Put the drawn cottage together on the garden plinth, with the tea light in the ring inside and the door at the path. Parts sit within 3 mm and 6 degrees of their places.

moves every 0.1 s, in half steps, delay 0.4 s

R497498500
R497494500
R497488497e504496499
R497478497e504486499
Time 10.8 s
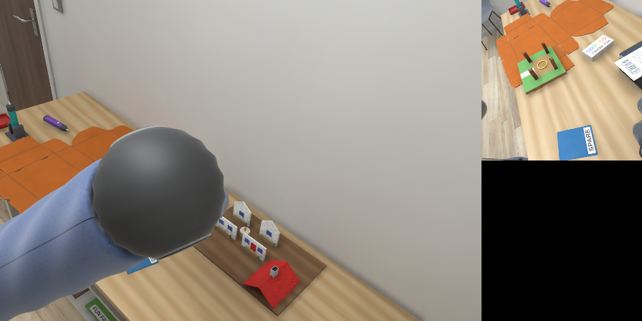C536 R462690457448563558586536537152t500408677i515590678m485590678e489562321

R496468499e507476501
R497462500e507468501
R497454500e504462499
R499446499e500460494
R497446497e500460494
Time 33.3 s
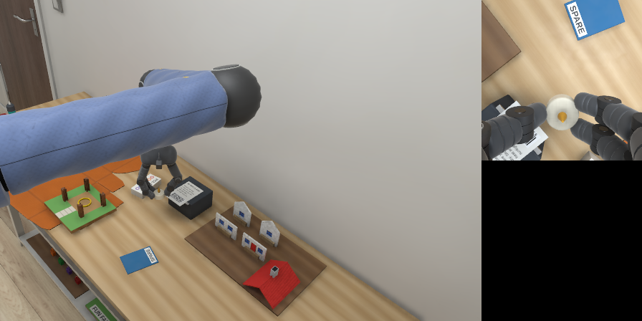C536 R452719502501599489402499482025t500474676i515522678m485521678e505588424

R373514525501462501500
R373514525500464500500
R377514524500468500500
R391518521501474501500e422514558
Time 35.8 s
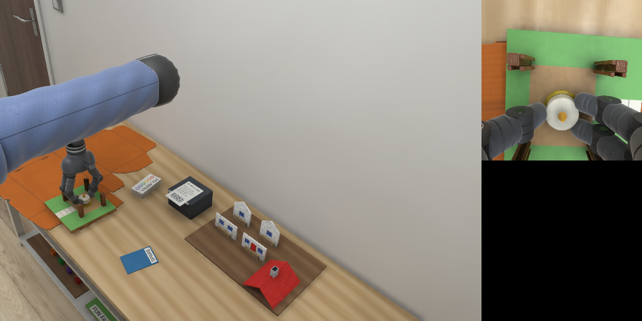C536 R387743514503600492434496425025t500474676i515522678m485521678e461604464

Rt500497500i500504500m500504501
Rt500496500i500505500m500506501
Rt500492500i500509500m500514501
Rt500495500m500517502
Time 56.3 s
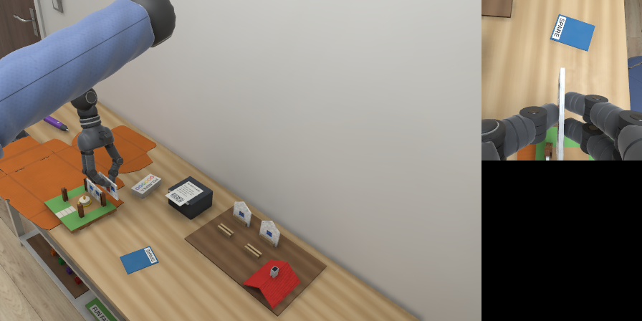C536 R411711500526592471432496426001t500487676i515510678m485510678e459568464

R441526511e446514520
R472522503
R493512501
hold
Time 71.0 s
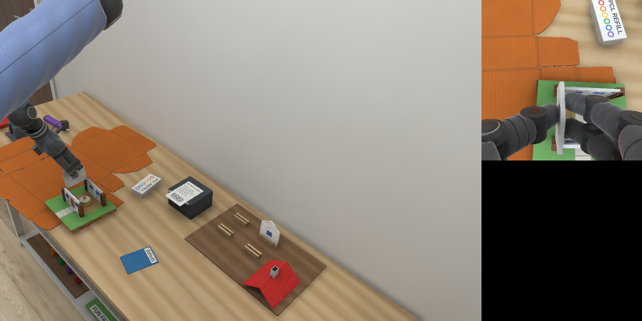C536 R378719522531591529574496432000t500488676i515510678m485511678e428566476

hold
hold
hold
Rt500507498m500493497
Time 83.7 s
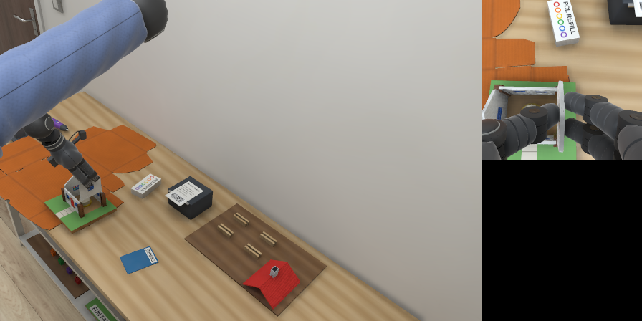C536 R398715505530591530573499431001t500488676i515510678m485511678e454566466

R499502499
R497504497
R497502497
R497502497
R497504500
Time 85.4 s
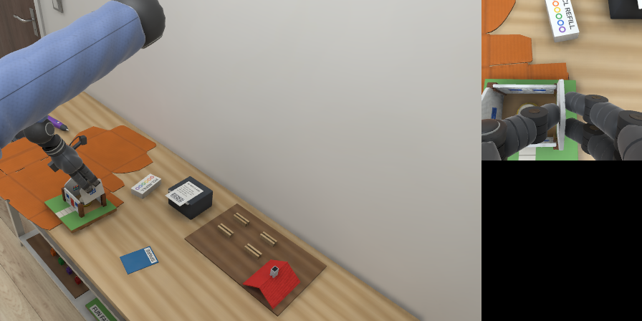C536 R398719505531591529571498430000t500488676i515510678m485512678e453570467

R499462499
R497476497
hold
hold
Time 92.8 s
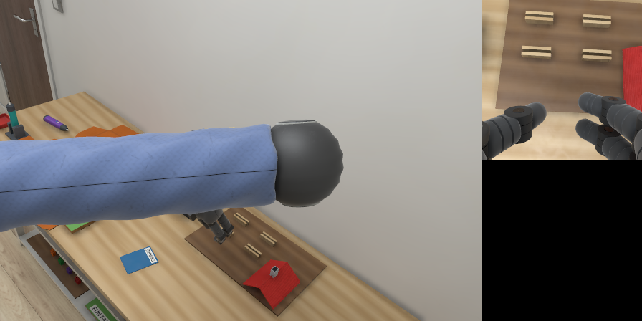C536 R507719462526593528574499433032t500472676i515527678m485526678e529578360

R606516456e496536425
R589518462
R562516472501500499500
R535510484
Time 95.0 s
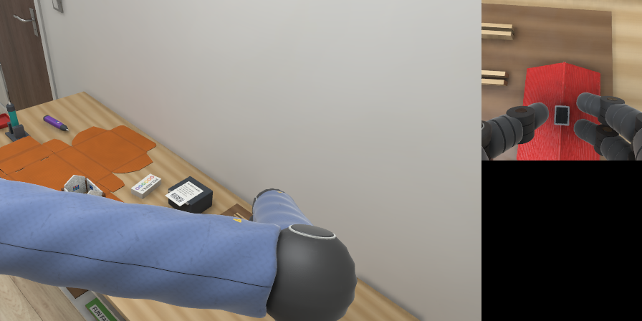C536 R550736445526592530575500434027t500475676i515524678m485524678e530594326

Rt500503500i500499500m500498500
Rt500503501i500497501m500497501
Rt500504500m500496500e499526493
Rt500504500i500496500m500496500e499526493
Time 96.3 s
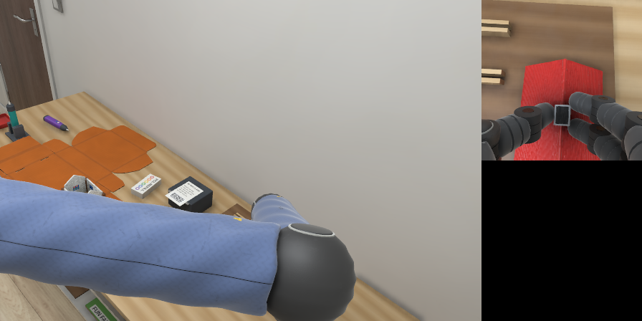C536 R550738445527591531575500433014t500481677i515516678m485518678e530595327

Rm500495498e499526493
Rt500506498e499526493
Ri500496499e499526493
hold
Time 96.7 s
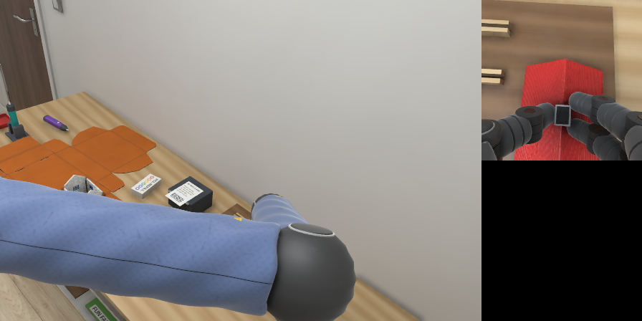C536 R550738445527591531575500433012t500483677i515517678m485517678e530595327

hold
R483468506500502500500e500504492
R465440513499508499500e497510489
R432430525499516499500i500496498m500494498
R402438538499520501500t500507497i500495498
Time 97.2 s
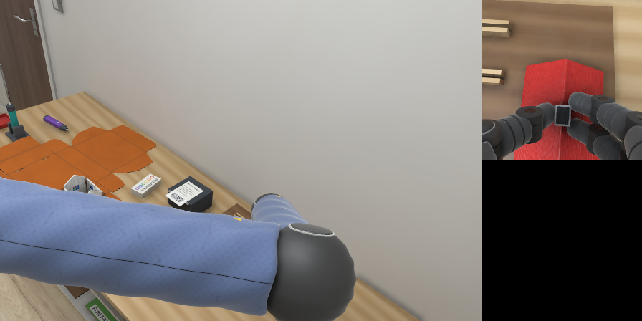C536 R550738445527591531575500433011t500483677i515517678m485517678e530595327

R385446549499524501500m500493498
R378454551497530500500
R375460551497534500500e500480639
R375462551499534499500e494476656
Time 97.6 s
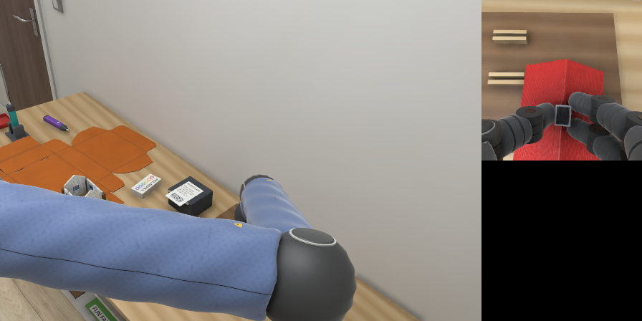C536 R540727449529591529569500428011t500483677i515516678m485517678e530596326

R387468545499532499500e484474651
R400474541497530500500e476468648
R407476537497530500500e469468641
R398474542499534501500e457472650
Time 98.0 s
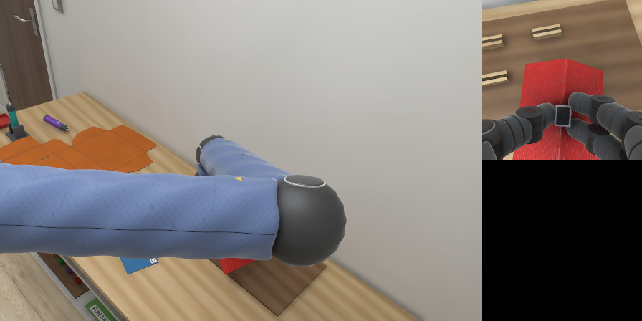C536 R513718460535591521550500413011t500483676i515516678m485517678e530591356

R390474545497538500500
R388474546497538500500
R391478544497536500500e435486636
R392482542499536501500e425472631
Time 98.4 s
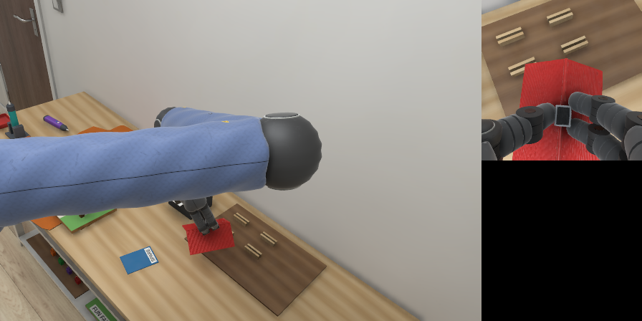C536 R495713467538591514533500405011t500483676i515516678m485517678e526586378

R394480544500536500500e415462630
R392478545499536499500e406456624
R385484546499538501500e401466616
R378486551499538501500e398476607
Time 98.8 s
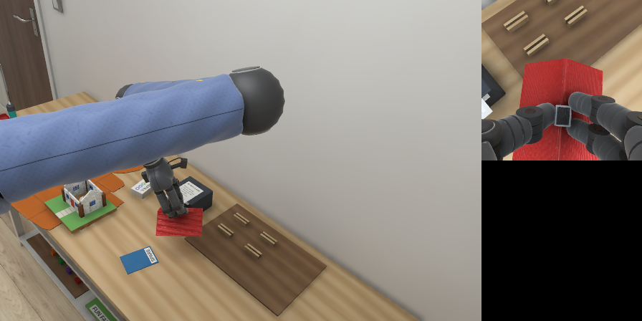C536 R473710477539592502507500400011t500483676i515516678m485517678e514582409

R377484552500538500500e398486599
R375488551500538500500e399494589
R375492551500536500500e399500580
R377496552501532501500e398504573
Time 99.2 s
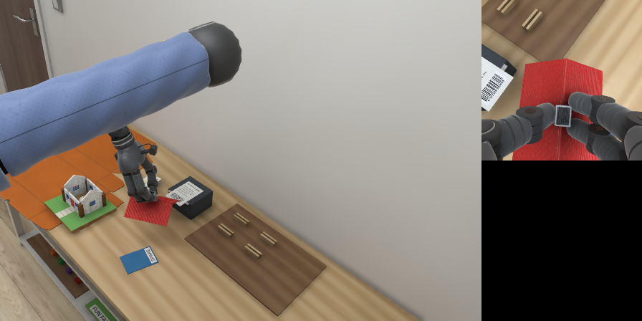C536 R446706488538592490476500403011t500483676i515516678m485517678e488572442

R380502549500528503500e399510566
R387506545500526503500e391492561
R398520539500522500500e378472556
R414528535503516500500e378466548
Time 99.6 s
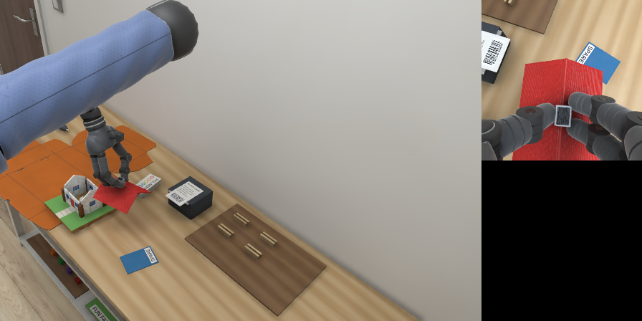C536 R423705497535592481454500411011t500483676i515516678m485517678e471571456

R443530523501510501500e415482531
R475524511501506501500e459500515
R496514501e489506506
R500504497e499504501
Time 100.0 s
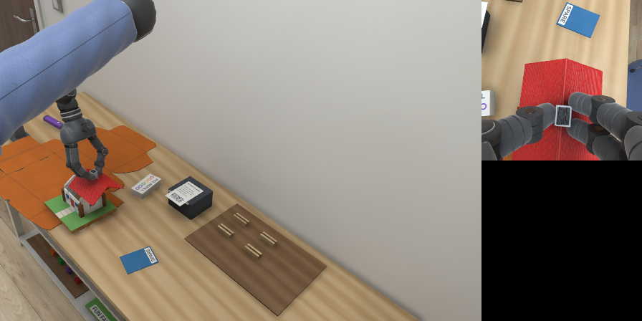C536 R398710507531592475438500422011t500483676i515516678m485517678e441566472

hold
hold
hold
hold
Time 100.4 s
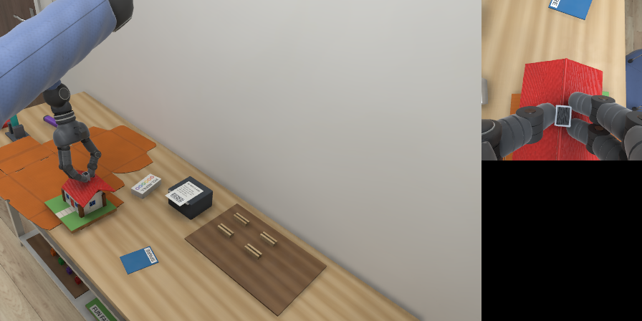C536 R395714508530592474436499423011t500483676i515516678m485517678e435565474

hold
R500498497
hold
hold
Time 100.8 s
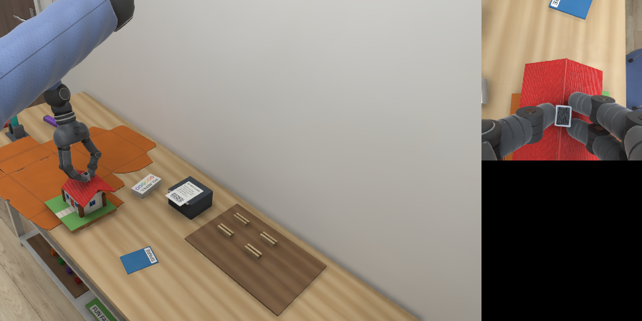C536 R395714508530592475436500423011t500483676i515516678m485517678e435565474

hold
R482500513500500503500
R467502527500500506500
R463506531500500506500
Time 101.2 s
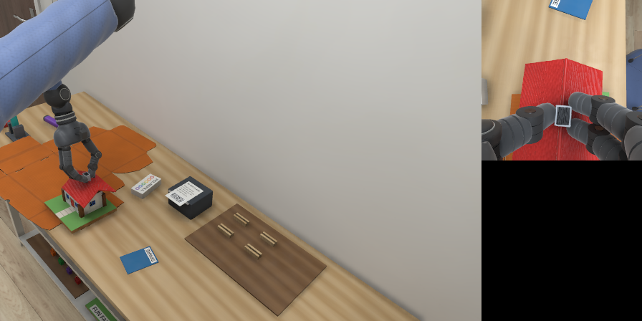C536 R395714508530592475436499423011t500483676i515516678m485517678e435565474

R469508525501500504500
R480512514
R492512503
R497514497
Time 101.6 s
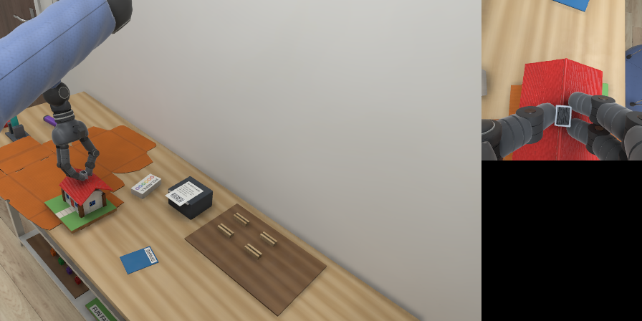C536 R391714512527593474436497423011t500483676i515516678m485517678e434567475

R499514499
R497514500m500492497
R497512500
R499510499
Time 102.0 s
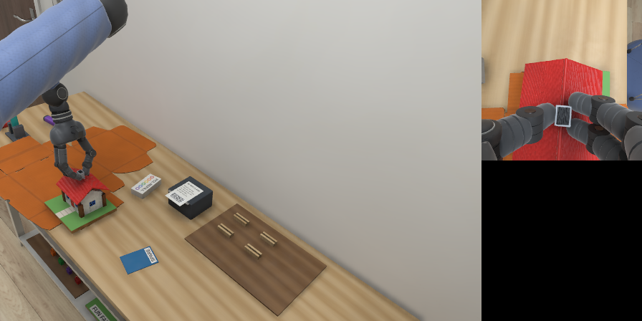C536 R388718514526593475436497423011t500483676i515516678m485517678e431570476

R499506499t500505499i500496499m500494498
R497502497t500502499i500499499m500498499
Rt500499500i500501500m500501500
Rt500498500i500502500m500502500
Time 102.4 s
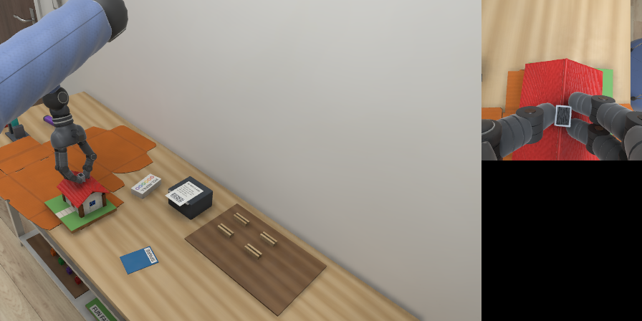C536 R388721515526593475436497423011t500483676i515516678m485516678e430573477

Rt500497500i500504500m500504500
Rt500496500i500505500m500505500
Rt500492500i500507500m500507500
hold
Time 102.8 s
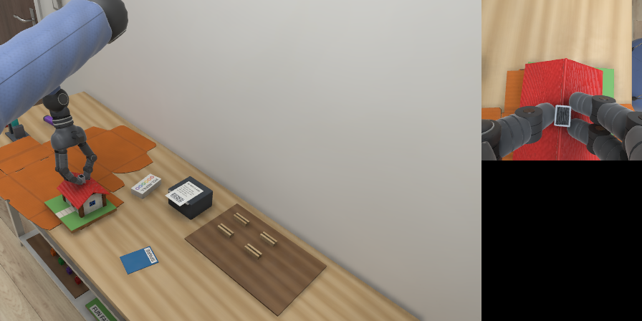C536 R388722514526593475436497423014t500481677i515517678m485518678e430573477

hold
hold
hold
hold
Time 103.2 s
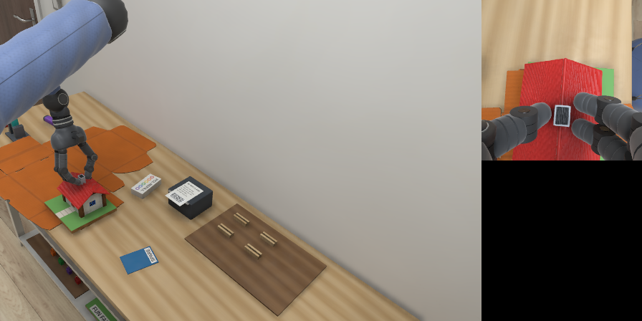C536 R388722514526593475436497423025t500476677i515523678m485523678e430573477

R499470499e497478497
R497440494t500497500i500504500m500504500
R497418477t500488500i500513500m500512500
R497414455499500501500m500512500
R497416435
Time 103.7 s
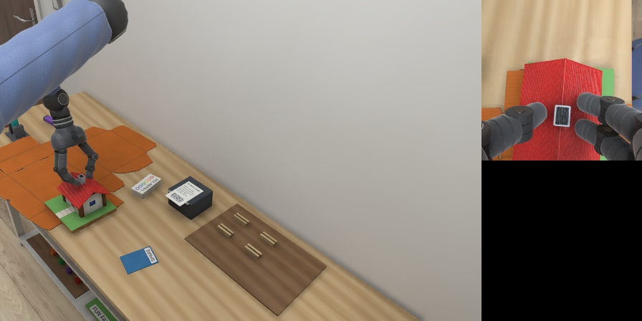C536 R388722514526593475436497423030t500473677i515525678m485525678e430573477

R497426424
R496444428e530458476
R496460442
R496478467
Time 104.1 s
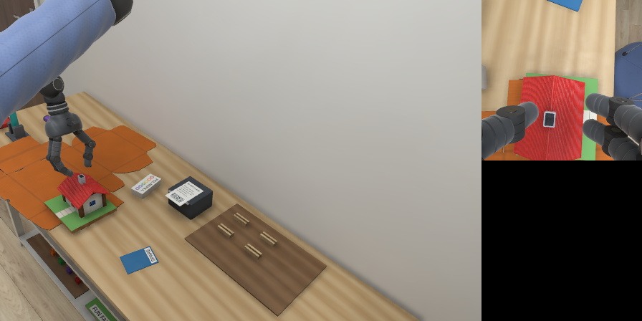C536 R388705508525594475436497423051t500462677i515536678m485536679e435562473

hold
hold
hold
hold
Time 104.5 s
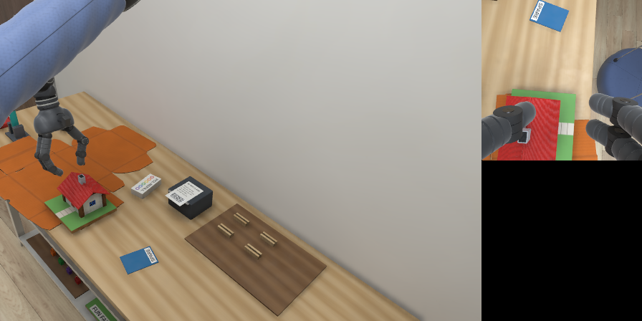C536 R388694495525594475436497423055t500461677i515538678m485538678e442552467

hold
hold
hold
hold
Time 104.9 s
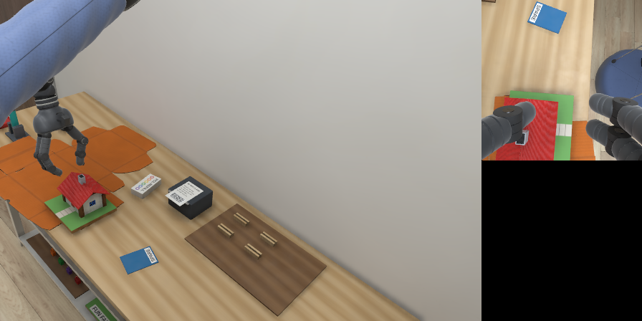C536 R388694495525593474436496423055t500461677i515538678m485538678e443551467

hold
hold
hold
hold
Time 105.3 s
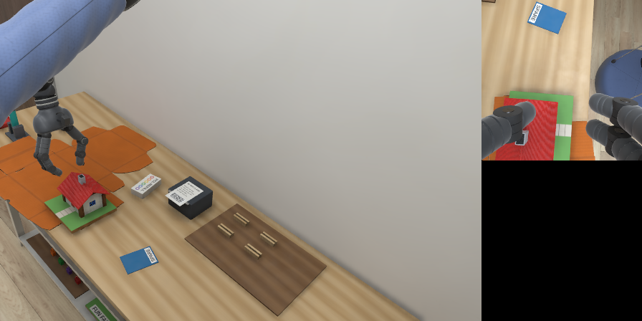C536 R388694494525593474436496423055t500461677i515538678m485538678e443551467

hold
hold
hold
hold
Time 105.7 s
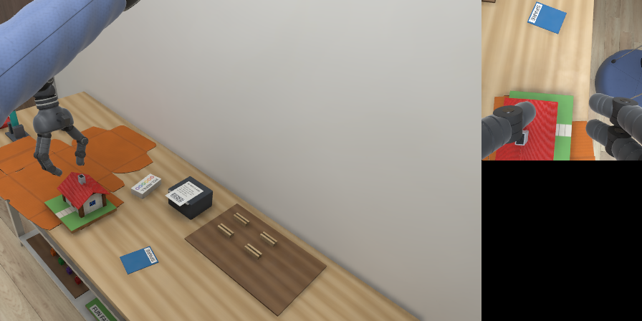C536 R388694495525593474436496423055t500461677i515538678m485538678e443551467

done
